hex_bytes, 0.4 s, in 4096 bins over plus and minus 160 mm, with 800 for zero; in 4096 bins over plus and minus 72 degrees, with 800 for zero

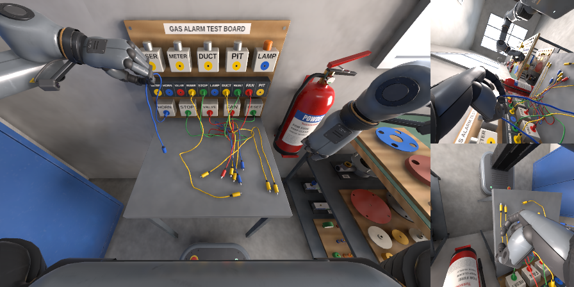R 307 327 280, 29 72 63, -63 64 -44, 6, tips 17 30 108, 25 63 109, 6 44 75, -13 40 67. L -174 188 376, 49 77 41, -87 41 27, 0, tips 18 -38 108, 24 -53 109, 6 -45 64, -14 -42 56. Base. Head 0 50. Camera 1282, 0 76 65, 100 0 0

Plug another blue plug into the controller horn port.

800800800800800800EEE8008008008008008008008008008008008007F07A1840800800800FFF800800800800800800800800800800800800800800800800800
